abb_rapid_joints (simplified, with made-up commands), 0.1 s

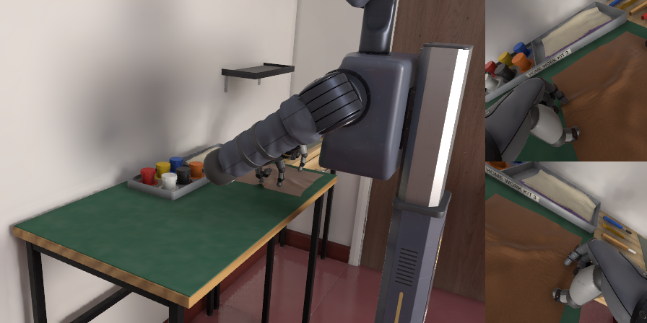R joints 85 97 -122 126 -143 27 -118, 377 -364 15, 0 20 -98, 100 -1 -1, 31, tips 15 15 124, 15 78 125, 6 44 74, -10 41 66, -21 39 59. L joints 53 -1 -92 108 16 -98 104, 364 -155 23, -1 -20 -98, -100 1 1, 31, tips 15 -15 124, 15 -78 126, 6 -44 74, -10 -40 66, -22 -39 60. Torso joints 651. Base. Camera -226 1129 541, 45 -84 -31, -87 -49 5
T_ROB_R: MoveAbsJ [84.6,97.0,-121.7,126.3,-142.8,27.4,-117.9], v10, fine, tool0;
T_ROB_R: g_MoveTo 30.7;
T_ROB_R: Set_thumb [14.7,15.3,124.5];
T_ROB_R: Set_index [15.2,78.2,125.1];
T_ROB_R: Set_middle [6.0,43.8,74.0];
T_ROB_R: Set_ring [-10.0,40.6,65.9];
T_ROB_R: Set_little [-21.4,39.4,59.4];
T_ROB_L: MoveAbsJ [53.1,-1.1,-92.2,107.7,15.8,-98.1,103.9], v10, fine, tool0;
T_ROB_L: g_MoveTo 30.6;
T_ROB_L: Set_thumb [15.1,-15.3,124.3];
T_ROB_L: Set_index [15.1,-78.2,125.5];
T_ROB_L: Set_middle [6.3,-43.6,73.9];
T_ROB_L: Set_ring [-9.9,-40.4,65.9];
T_ROB_L: Set_little [-21.7,-39.2,60.0];
Set_torso [651.1];
Set_base [0.0,0.0,0.0];

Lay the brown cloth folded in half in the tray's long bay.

T_ROB_R: MoveAbsJ [84.5,96.8,-121.8,126.2,-142.8,27.4,-117.8], v20, fine, tool0;
T_ROB_R: g_MoveTo 28.8;
T_ROB_R: Set_thumb [15.8,19.2,124.5];
T_ROB_R: Set_index [15.3,78.3,125.2];
T_ROB_R: Set_middle [6.0,43.7,73.6];
T_ROB_R: Set_ring [-10.1,40.7,65.3];
T_ROB_R: Set_little [-21.2,39.4,59.4];
T_ROB_L: MoveAbsJ [53.2,-1.1,-92.1,107.6,15.9,-98.1,103.8], v10, fine, tool0;
T_ROB_L: Set_thumb [15.2,-15.0,124.3];
T_ROB_L: Set_index [15.1,-77.8,124.9];
T_ROB_L: Set_middle [6.3,-43.6,74.1];
T_ROB_L: Set_ring [-9.9,-39.7,65.6];
T_ROB_L: Set_little [-21.4,-39.2,59.3];
